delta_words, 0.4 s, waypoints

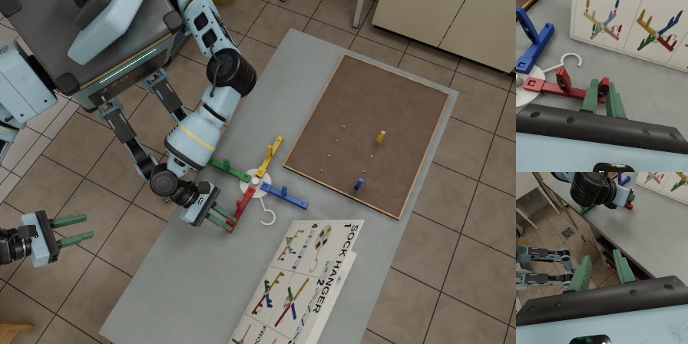R -446 887 238, 71 58 41, 50 0 -86, 37. L -113 1006 277, 73 56 -39, -46 -2 -89, 14. Base. Camera 1058, -3 92 39, 100 4 0

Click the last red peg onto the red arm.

R right 0 L down 1 tipaway 0 open 23
